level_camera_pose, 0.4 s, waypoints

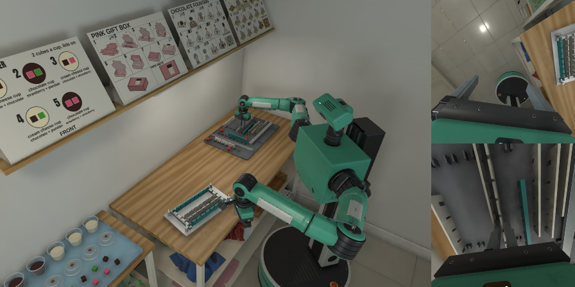R 223 1298 2006, 0 100 0, 83 0 -56, 12. L 124 1009 845, 0 100 0, -25 0 97, 110. Base. Camera 1329, 1 59 81, 100 -2 0
R556824752500600500583500444012 L531752461500600500475500597110 B500500500

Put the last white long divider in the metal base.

R556824752500600500583500444000
